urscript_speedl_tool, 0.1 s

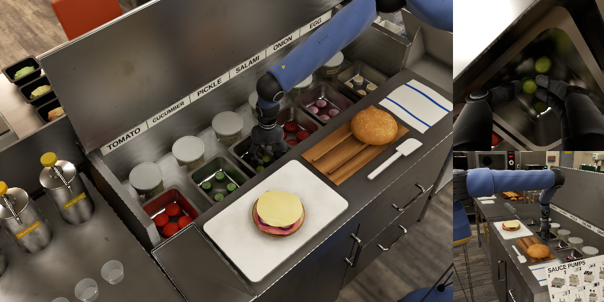R 53 1339 1069, -1 100 1, -100 -2 5, 26, tips 0 -24 176, 15 23 178, -15 26 178. Base. Camera 1369, -5 77 64, 100 7 0

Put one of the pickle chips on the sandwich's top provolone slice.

speedl(in_tool([-0.002, 0.005, -0.034, 0.00, 0.00, 0.00]), a=5)
rq_move(217)
set_thumb([0.000, 0.000, 0.000])
set_index([0.000, 0.000, 0.000])
set_middle([0.000, 0.000, 0.000])
set_base([0.000, 0.000, 0.00])
